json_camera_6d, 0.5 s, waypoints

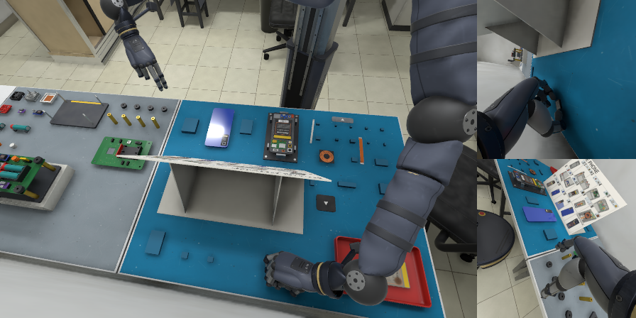R -286 -285 796, 6 50 87, 53 72 -45, 94, tips 15 -8 124, 24 101 126, 6 102 125, -10 40 66, -21 39 60. L 96 305 567, -30 77 57, 75 56 -36, 14, tips 17 -26 107, 17 -67 107, 6 -44 74, -10 -40 66, -22 -39 60. Base. Camera 649, -5 -49 -87
{"right": {"position": [-0.286, -0.285, 0.796], "rotation": [0.845, -0.487, 0.221, 0.531, 0.720, -0.447], "gripper": 0.094, "thumb": [0.015, -0.008, 0.124], "index": [0.024, 0.101, 0.126], "middle": [0.006, 0.102, 0.125], "ring": [-0.010, 0.040, 0.066], "little": [-0.021, 0.039, 0.060]}, "left": {"position": [0.096, 0.305, 0.567], "rotation": [0.592, -0.321, 0.739, 0.750, 0.557, -0.358], "gripper": 0.014, "thumb": [0.017, -0.026, 0.107], "index": [0.017, -0.067, 0.107], "middle": [0.006, -0.044, 0.074], "ring": [-0.010, -0.040, 0.066], "little": [-0.022, -0.039, 0.060]}, "base": [0.000, 0.000, 0.000]}

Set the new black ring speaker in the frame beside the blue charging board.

{"right": {"position": [-0.285, -0.285, 0.796], "rotation": [0.844, -0.488, 0.223, 0.534, 0.720, -0.444], "gripper": 0.095, "thumb": [0.015, -0.009, 0.124], "index": [0.024, 0.102, 0.125], "middle": [0.006, 0.103, 0.125], "ring": [-0.010, 0.041, 0.066], "little": [-0.021, 0.039, 0.060]}, "left": {"position": [0.097, 0.305, 0.567], "rotation": [0.592, -0.321, 0.739, 0.749, 0.556, -0.359], "gripper": 0.007, "thumb": [0.017, -0.030, 0.106], "index": [0.018, -0.062, 0.107], "middle": [0.006, -0.044, 0.074], "ring": [-0.010, -0.040, 0.066], "little": [-0.021, -0.039, 0.059]}, "base": [0.000, 0.000, 0.000]}
